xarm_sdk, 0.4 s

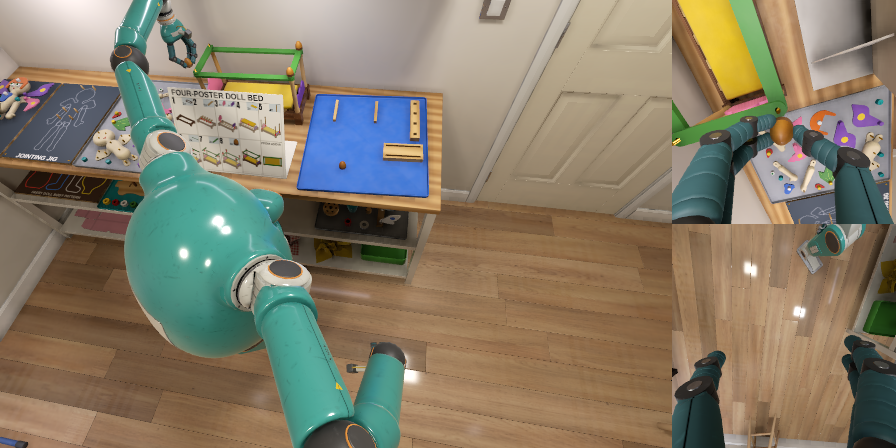R 112 -455 64, 1 1 -100, 64 77 1, 126, tips 0 -75 146, 12 74 147, -12 74 147. L 322 758 271, 0 -1 -100, -94 -33 0, 17, tips 0 17 144, 12 -17 146, -12 -18 146. Base. Camera -9 -498 1024, 30 41 -86, 74 -67 -5
right.set_servo_cartesian([111.9, -455.3, 64.3, 179.4, 0.0, 140.0])
right.set_gripper_position(850)
right.move_thumb(0.0, -74.9, 145.6)
right.move_index(11.5, 73.7, 146.7)
right.move_middle(-11.5, 73.7, 146.7)
left.set_servo_cartesian([321.8, 757.7, 270.6, 179.9, -0.8, -70.9])
left.set_gripper_position(113)
left.move_thumb(0.0, 16.7, 144.4)
left.move_index(11.5, -16.5, 145.7)
left.move_middle(-11.5, -17.8, 145.9)
base.move(0.0, 0.0, 0.0)

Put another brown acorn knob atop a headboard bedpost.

right.set_servo_cartesian([111.9, -455.6, 64.2, 179.4, 0.0, 140.0])
right.move_index(11.5, 73.6, 146.8)
right.move_middle(-11.5, 73.6, 146.8)
left.set_servo_cartesian([321.4, 764.8, 266.4, 179.8, -0.3, -68.6])
left.set_gripper_position(15)
left.move_thumb(0.0, -1.6, 136.1)
left.move_index(11.5, -2.5, 140.1)
left.move_middle(-11.5, -3.7, 140.0)
base.move(0.1, 0.0, 0.0)
